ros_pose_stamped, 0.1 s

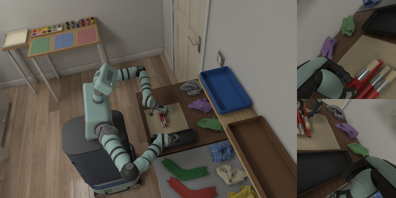R 500 -288 853, 0 -1 -100, 88 47 0, 28, tips 12 19 105, 18 60 106, 4 60 105. L 504 -17 804, 1 -1 -100, -100 5 -1, 9, tips 13 -27 104, 18 -48 106, 4 -49 105. Base. Camera 283 -1055 2262, 8 64 -76, 97 -22 -9
right_pose: {position: {x: 0.5003, y: -0.2880, z: 0.8530}, orientation: {x: 0.516, y: 0.856, z: -0.002, w: 0.002}}
right_gripper: {position: 0.0282}
right_thumb: {thumb_x: 0.0123, thumb_y: 0.0191, thumb_z: 0.1047}
right_index: {index_x: 0.0176, index_y: 0.0598, index_z: 0.1055}
right_middle: {middle_x: 0.0037, middle_y: 0.0600, middle_z: 0.1055}
left_pose: {position: {x: 0.5044, y: -0.0174, z: 0.8045}, orientation: {x: -0.690, y: 0.724, z: -0.004, w: 0.000}}
left_gripper: {position: 0.0088}
left_thumb: {thumb_x: 0.0127, thumb_y: -0.0274, thumb_z: 0.1042}
left_index: {index_x: 0.0179, index_y: -0.0484, index_z: 0.1058}
left_middle: {middle_x: 0.0036, middle_y: -0.0493, middle_z: 0.1054}
base: {forward: 0.0000, left: 0.0000, turn_left: 0.000}

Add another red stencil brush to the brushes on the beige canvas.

right_pose: {position: {x: 0.5003, y: -0.2877, z: 0.8531}, orientation: {x: 0.516, y: 0.856, z: -0.002, w: 0.002}}
right_thumb: {thumb_x: 0.0124, thumb_y: 0.0190, thumb_z: 0.1047}
right_index: {index_x: 0.0176, index_y: 0.0599, index_z: 0.1055}
right_middle: {middle_x: 0.0038, middle_y: 0.0601, middle_z: 0.1054}
left_pose: {position: {x: 0.5032, y: -0.0214, z: 0.8002}, orientation: {x: -0.696, y: 0.718, z: -0.002, w: 0.000}}
left_gripper: {position: 0.0000}
left_thumb: {thumb_x: 0.0145, thumb_y: -0.0421, thumb_z: 0.0992}
left_index: {index_x: 0.0176, index_y: -0.0386, index_z: 0.1026}
left_middle: {middle_x: 0.0038, middle_y: -0.0444, middle_z: 0.1034}
base: {forward: 0.0000, left: 0.0000, turn_left: -0.001}
